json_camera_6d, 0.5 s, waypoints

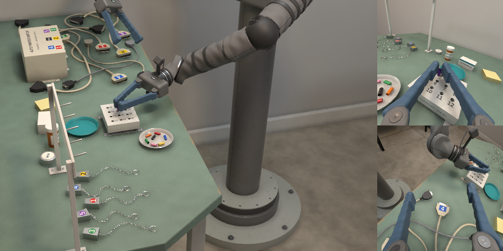R -208 -295 2152, 50 86 -12, -45 13 -88, 124. L -212 -66 1936, -72 47 -51, -69 -45 56, 7. Camera 1128, 3 -82 -57
{"right": {"position": [-0.208, -0.295, 2.152], "rotation": [0.740, -0.494, -0.456, -0.453, 0.135, -0.881], "gripper": 0.124}, "left": {"position": [-0.212, -0.066, 1.936], "rotation": [-0.036, -0.759, -0.650, -0.692, -0.450, 0.564], "gripper": 0.007}}

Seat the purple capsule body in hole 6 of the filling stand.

{"right": {"position": [-0.208, -0.296, 2.152], "rotation": [0.740, -0.494, -0.456, -0.453, 0.135, -0.881], "gripper": 0.124}, "left": {"position": [-0.211, -0.062, 1.940], "rotation": [0.025, -0.801, -0.598, -0.691, -0.446, 0.568], "gripper": 0.008}}
